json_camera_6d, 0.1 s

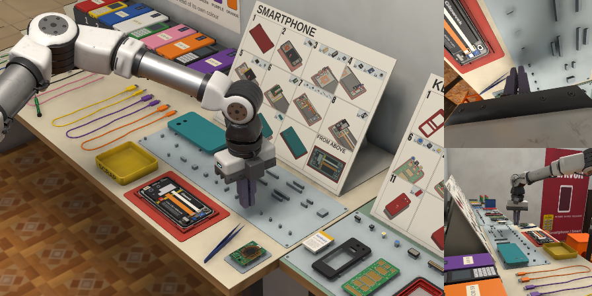R 50 103 1465, 6 83 55, 87 -32 39, 4. Camera 949, -5 -83 -56
{"arm": {"position": [0.050, 0.103, 1.465], "rotation": [-0.497, -0.455, 0.739, 0.866, -0.316, 0.387], "gripper": 0.004}}

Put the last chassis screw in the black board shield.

{"arm": {"position": [0.004, 0.088, 1.493], "rotation": [-0.509, -0.451, 0.733, 0.859, -0.323, 0.398], "gripper": 0.006}}
